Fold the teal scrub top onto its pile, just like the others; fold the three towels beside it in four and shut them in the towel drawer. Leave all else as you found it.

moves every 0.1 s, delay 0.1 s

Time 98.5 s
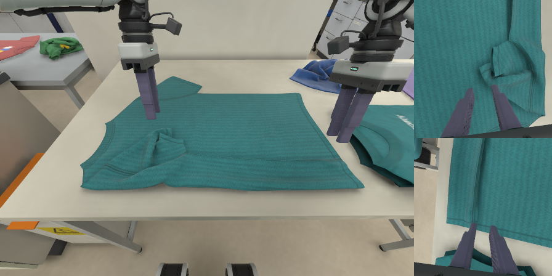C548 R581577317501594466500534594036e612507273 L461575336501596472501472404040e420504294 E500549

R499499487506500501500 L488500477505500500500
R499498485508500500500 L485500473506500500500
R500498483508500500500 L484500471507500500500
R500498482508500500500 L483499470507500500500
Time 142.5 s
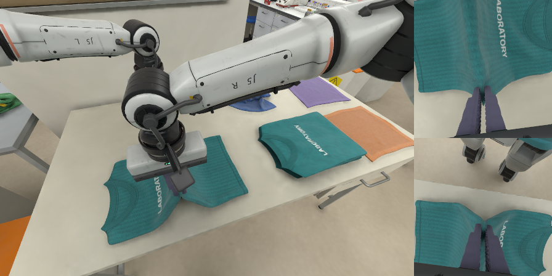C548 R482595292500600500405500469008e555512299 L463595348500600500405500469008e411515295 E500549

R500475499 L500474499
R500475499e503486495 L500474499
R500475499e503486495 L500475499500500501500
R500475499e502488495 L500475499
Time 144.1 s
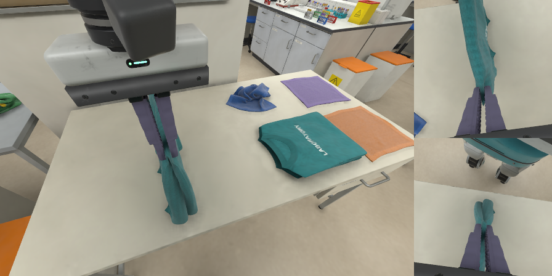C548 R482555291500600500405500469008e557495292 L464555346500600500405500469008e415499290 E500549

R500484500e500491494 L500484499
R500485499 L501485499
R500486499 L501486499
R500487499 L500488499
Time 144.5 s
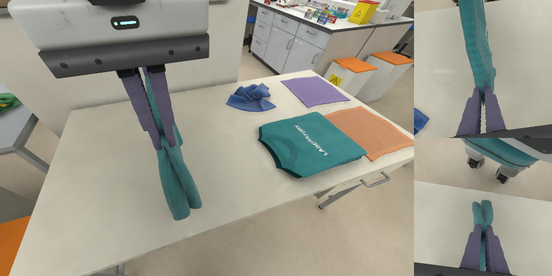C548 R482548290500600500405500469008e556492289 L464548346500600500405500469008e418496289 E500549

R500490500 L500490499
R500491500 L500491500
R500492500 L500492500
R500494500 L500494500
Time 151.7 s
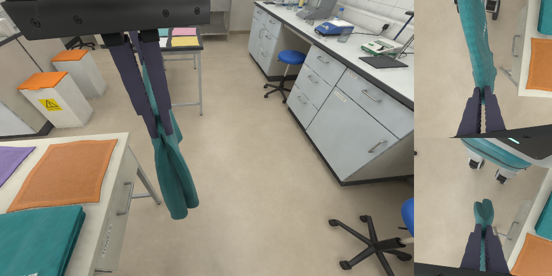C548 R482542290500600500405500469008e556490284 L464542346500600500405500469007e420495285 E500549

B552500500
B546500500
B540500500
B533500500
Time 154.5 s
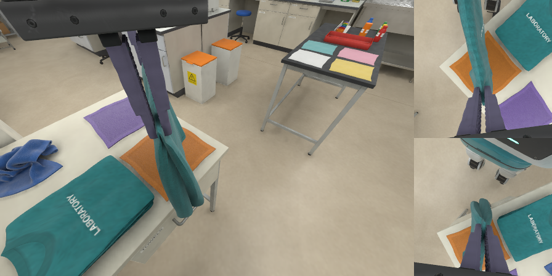C548 R482542290500600500405500469008e558490285 L463542346500600500405500469007e421495290 E500549

B509500577
B509500574
B509501570
B509501565
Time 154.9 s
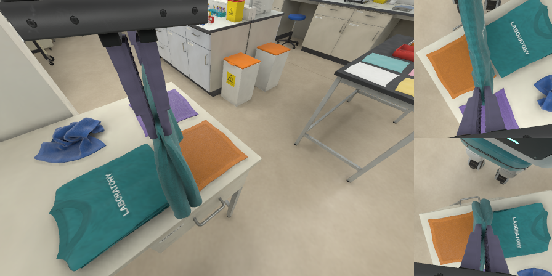C548 R482542290500600500405500469008e557490286 L463542346500600500405500469007e421495290 E500549

L500500500 B508500560
B507500555
B506500549
L501500500 B505500542
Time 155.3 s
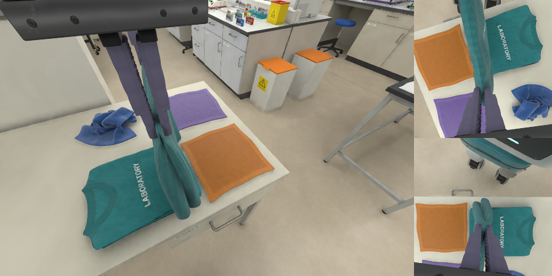C548 R482542290500600500405500469008e557490286 L463542346500600500405500469007e420495290 E500549

B504500535
R501500500 B504500528
B503500520
B502500513
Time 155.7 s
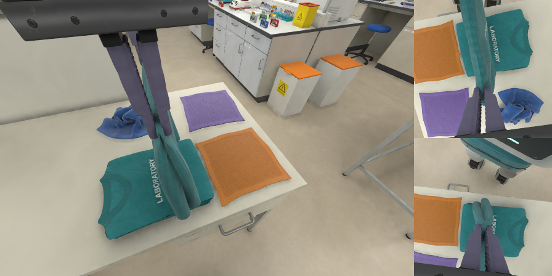C548 R482542290500600500405500469008e556490287 L464542346500600500405500469007e420495289 E500549

R501500500 L501499500
hold
hold
hold
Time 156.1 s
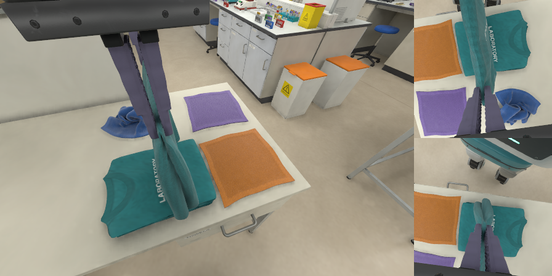C548 R482543290500600500405500469008e556490288 L464542346500600500405500469007e419495289 E500549

L500500500
hold
hold
hold
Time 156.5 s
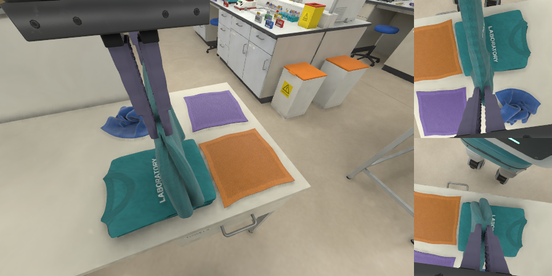C548 R482543290500600500405500469008e556490288 L464542346500600500405500469007e419495289 E500549

hold
hold
hold
hold
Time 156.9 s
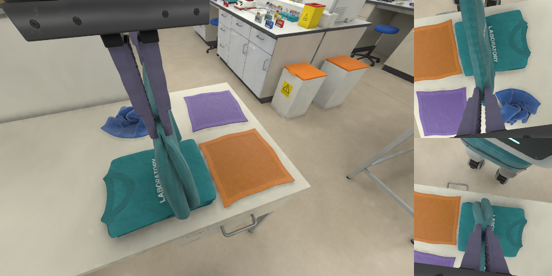C548 R482543290500600500405500469008e556490288 L464542346500600500405500469007e419495289 E500549

hold
hold
hold
hold
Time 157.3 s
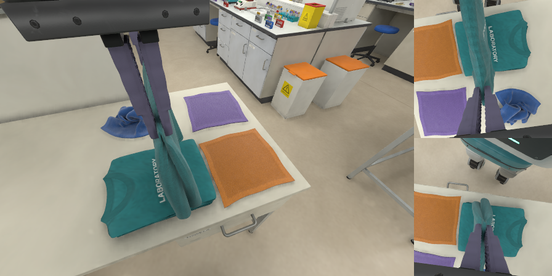C548 R482543290500600500405500469008e556490288 L464542346500600500405500469007e419495289 E500549

hold
hold
hold
hold
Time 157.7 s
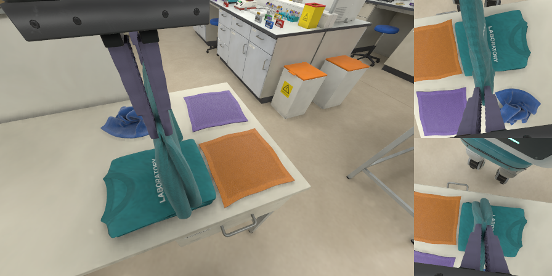C548 R482543290500600500405500469008e556490288 L464542346500600500405500469007e419495289 E500549

hold
hold
hold
hold
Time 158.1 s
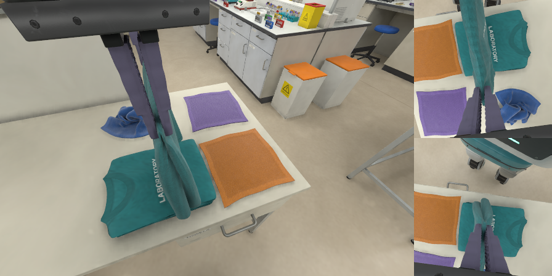C548 R482543290500600500405500469008e556490288 L464542346500600500405500469007e419495289 E500549

hold
hold
hold
hold
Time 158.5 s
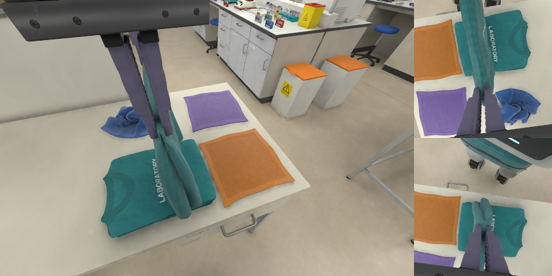C548 R482543290500600500405500469008e556490288 L464542346500600500405500469007e419495289 E500549

hold
hold
B500500502
B500500512
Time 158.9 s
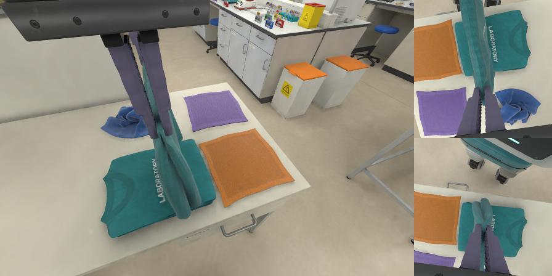C548 R482543290500600500405500469008e556490288 L464542346500600500405500469007e419495289 E500549

B500500529
L498500500 B500500546
B500500556
R498500499 L498500499 B500500559
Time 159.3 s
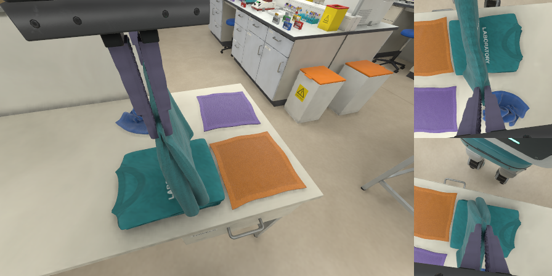C548 R482543290500600500405500469008e557490286 L464542346500600500405500469007e421495290 E500549

B500500555
B500500543
L501499500 B500500525
R502500501
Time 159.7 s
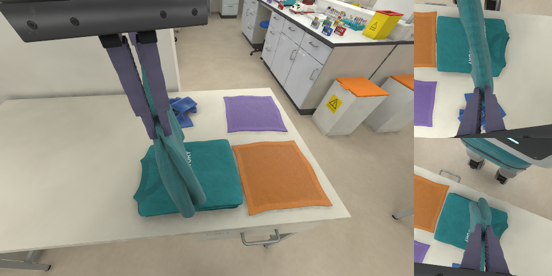C548 R482543290501600500405501469008e556490287 L464542346500600500405500469007e420495289 E500549

L503500501
hold
L500500500
hold
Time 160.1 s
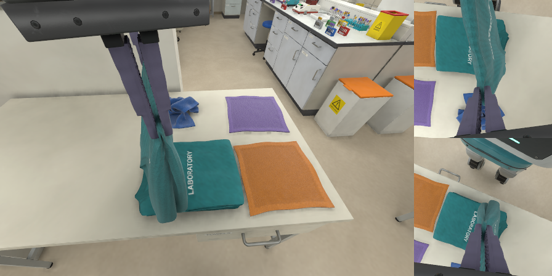C548 R482543290500600500405500469008e556490288 L464542346500600500405500469007e419495289 E500549

hold
hold
hold
hold
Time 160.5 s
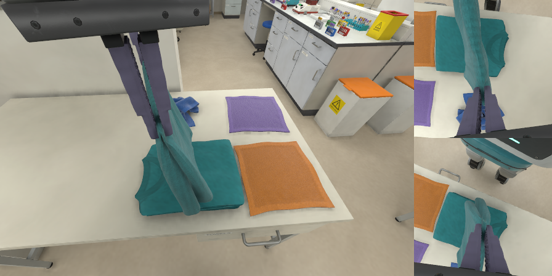C548 R482543290500600500405500469008e556490288 L464542346500600500405500469007e419495289 E500549

R498500500 L499500500
R496500500500500501500 L497500500500500501500
R493500500500501502500 L495500501500501502500
R490500500499502503500 L493500501499502503500
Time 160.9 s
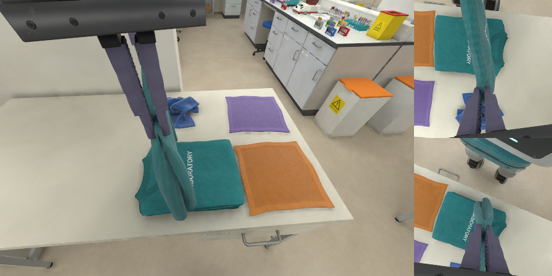C548 R481543290499600500405499469008e555490288 L463542346499600500405499469007e419495289 E500549

R487500500499502503500 L491500501499502503500
R484500500499502504500 L489500501499502504500
R481500500500502505500 L487500501499502504500
R480500501500503506500 L486500501499503505500
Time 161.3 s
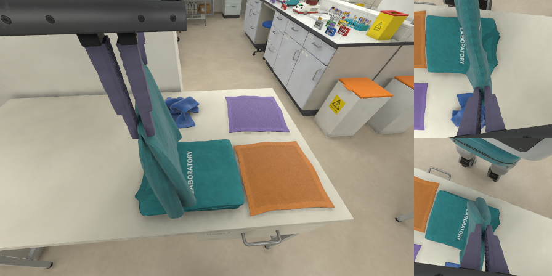C548 R474543290493600499404493473008e552491288 L458543346493600499404493473007e420495289 E500549

R478500501499503506500 L484500502499503506500
R477500500498503506500 L484500502499503506500
R475499500499504506500 L483500502499503506500
R475500500499504507500 L482500502499504506500e502495497
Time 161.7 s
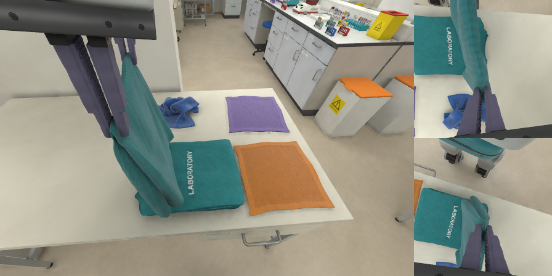C548 R463543290485599497404485478007e547493289 L451543347484599497404484478007e420495289 E500549

R475500500499503507500 L482500502499504507500e504492496
R475500500499503507500 L483500502499504507500e503495497
R476500501499504507500 L484500502499504506500
R476500501499504506500 L484500502499504506500
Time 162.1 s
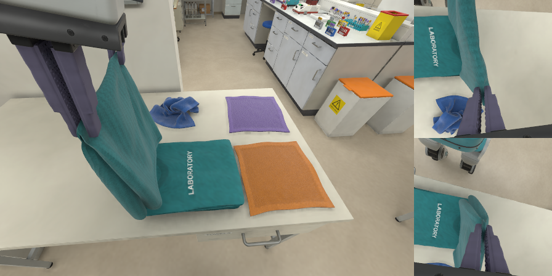C548 R453543291475597497405475484007e543494289 L443543348475597497404475484007e421493288 E500549

R477500501499503506500e491500498 L484500502499503506500
R479500500499503506500 L485501501499503506500
R482500500499503505500 L487501501499503505500
R484500500499503505500 L489501501499503504500
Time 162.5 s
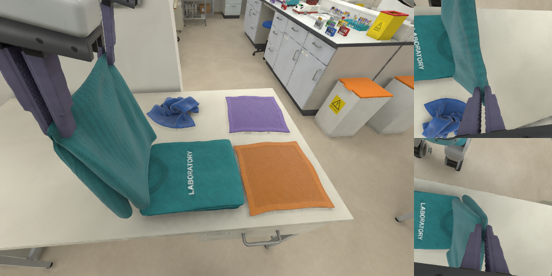C548 R443543291468595497406468489007e539495288 L437543349467594497406467490007e420493288 E500549

R486500500500502504500 L490500501499502504500
R488500500500502503500 L492500501499501503500
R492501500500502503500 L494501501500501502500
R496501501
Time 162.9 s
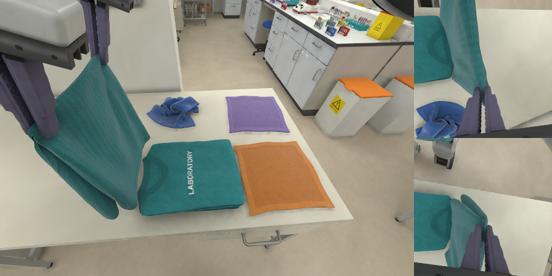C548 R438543291464593497407464492007e537496288 L434543349464593497407463492007e420493288 E500549

R499502501 L500502500
R502504500 L503504500
R506508500 L505508500
R508510500499500500500 L508510500
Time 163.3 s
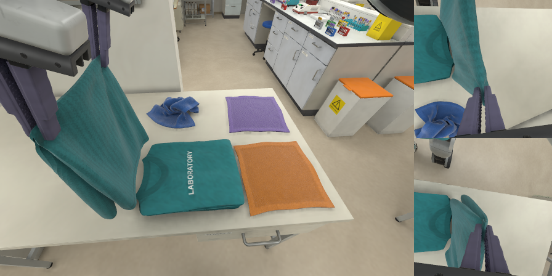C548 R438545291463593498408463492007e537496289 L434545350463593497407463492007e420493288 E500549

R510512501 L510512501
R511513501 L511513501
R511514501 L511514501
R511513501 L511514501
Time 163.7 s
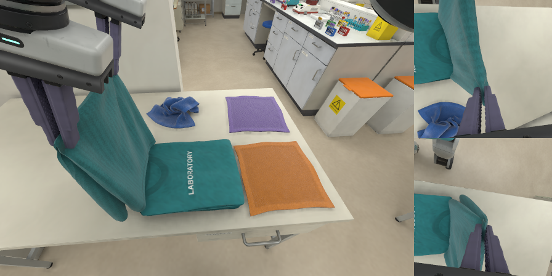C548 R443550291463593497408462493007e542498291 L438550350463593497407463492007e421495290 E500549

R510512501 L510512501
R508511500 L509510501
R506508500 L507508500
R504505500 L504505500
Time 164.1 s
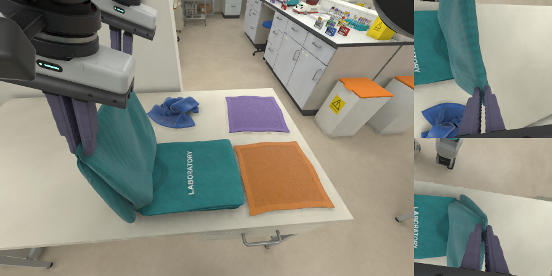C548 R447556292463593497408462492007e547500293 L442556350463593497408463492007e423497291 E500549

R502502501 L502502500
hold
hold
hold
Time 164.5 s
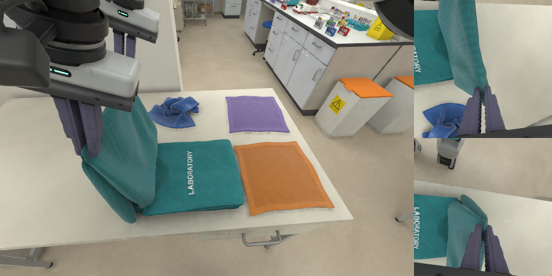C548 R448557292463593497408463492007e548501294 L443557350463593497407463492007e423498292 E500549

hold
hold
hold
hold
